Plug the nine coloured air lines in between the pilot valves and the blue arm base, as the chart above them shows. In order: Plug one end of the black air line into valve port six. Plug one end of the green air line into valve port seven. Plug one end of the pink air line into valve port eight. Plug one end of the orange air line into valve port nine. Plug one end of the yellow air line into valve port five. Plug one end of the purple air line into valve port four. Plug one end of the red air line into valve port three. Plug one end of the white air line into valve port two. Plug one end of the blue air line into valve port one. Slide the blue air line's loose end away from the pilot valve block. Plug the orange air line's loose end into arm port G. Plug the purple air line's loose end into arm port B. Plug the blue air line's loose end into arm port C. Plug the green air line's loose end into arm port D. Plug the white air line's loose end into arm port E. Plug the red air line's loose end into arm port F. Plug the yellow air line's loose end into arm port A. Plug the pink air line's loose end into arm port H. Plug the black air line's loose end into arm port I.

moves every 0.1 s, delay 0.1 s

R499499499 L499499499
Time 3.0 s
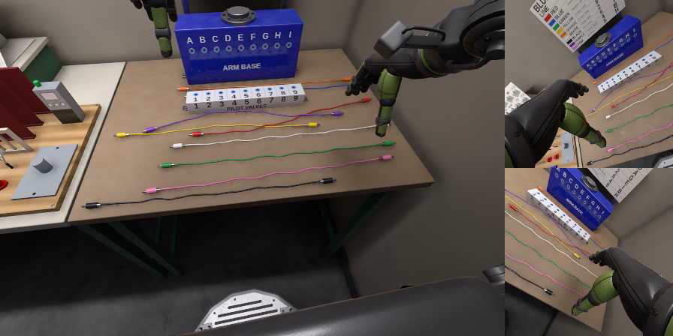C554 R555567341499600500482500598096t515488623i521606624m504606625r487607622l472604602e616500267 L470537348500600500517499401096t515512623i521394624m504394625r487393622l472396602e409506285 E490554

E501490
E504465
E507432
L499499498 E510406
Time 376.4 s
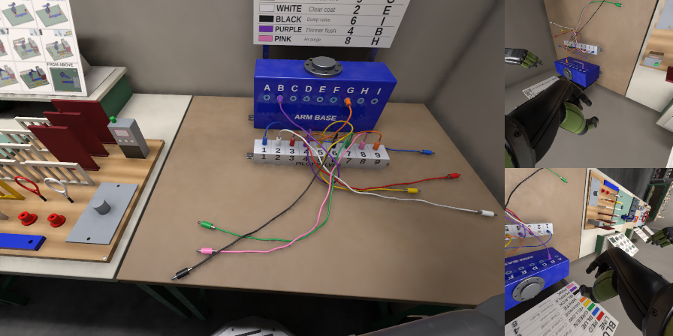C549 R527517376499563578415541466015t515526624i515569626m506544574r490540566l478539559e596510307 L426503373480559578418446520014t515474624i515432626m506457574r490460566l479461560e423497279 E486549

hold
hold
hold
hold
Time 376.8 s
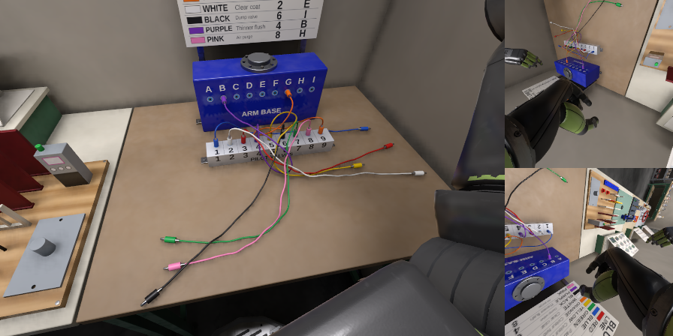C549 R497517378483563576424540450015t515526624i515569626m506544574r490540566l478539559e579510324 L399503354464559572416446503014t515474624i515432626m506457574r490460566l479461560e415497262 E474549

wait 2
R501499499
R504503500500503501500
R509508501499506502500
R518515503497510504500
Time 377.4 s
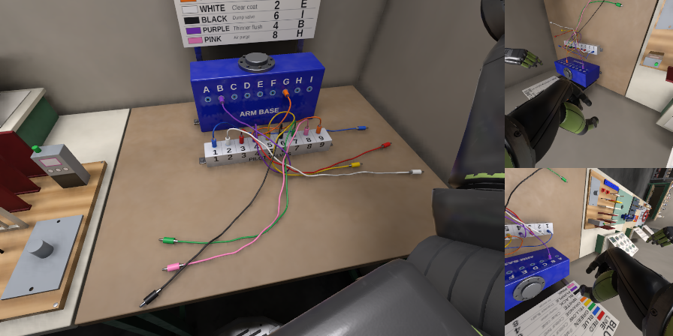C549 R497518378484563576423540450015t515526624i515569626m506544574r490540566l478539559e579510324 L399503353464559572416446502014t515474624i515432626m506457574r490460566l479461560e415497262 E474549

R525521506496514505500
R528524508496516506500
R529525507496517506500
R529526507496518506500e524516491
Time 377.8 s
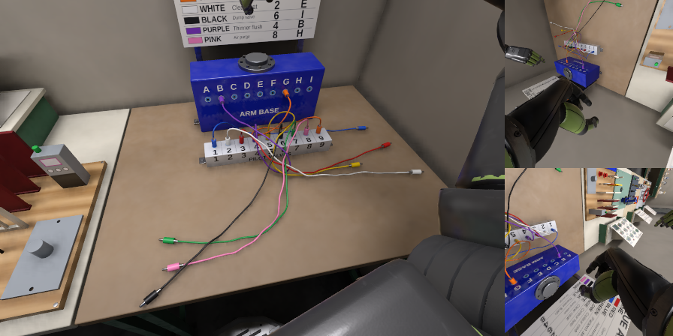C549 R507526381494566575412532464015t515526624i515569626m506544574r490540566l478539559e588516323 L399503353464559572416446502014t515474624i515432626m506457574r490460566l479461560e415497262 E474549

R529526508496518506500e522515491
R529525508496517506500e521516491
R529525508496517506500
R529525508496517506500
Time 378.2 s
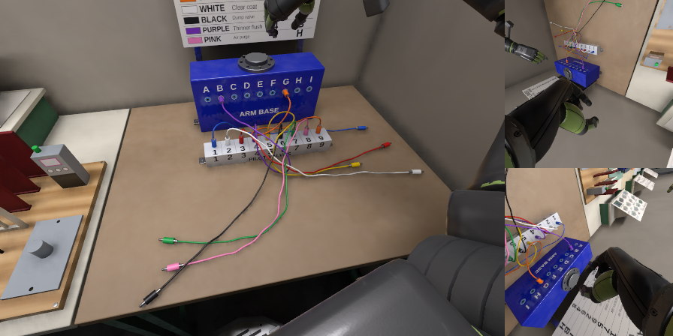C549 R520538385506571570403522487015t515526624i515569626m506544574r490540566l478539559e598523319 L399503353464559572416446502014t515474624i515432626m506457574r490460566l479461560e415497262 E474549

R529525508496517506500
R529526508496517506500
R529525508496518506500
R529525508496518506500
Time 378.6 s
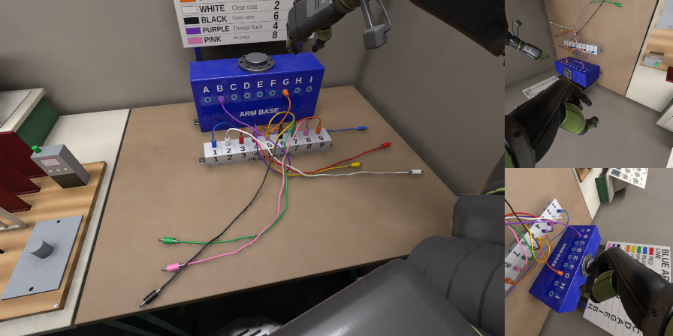C549 R533550389517576562401513511015t515526624i515569626m506544574r490540566l478539559e605531315 L399503353464559572416446502014t515474624i515432626m506457574r490460566l479461560e415497262 E474549

R529525508496517506500
R530525508496517506500
R530525508496517506500
R530525509496517506500
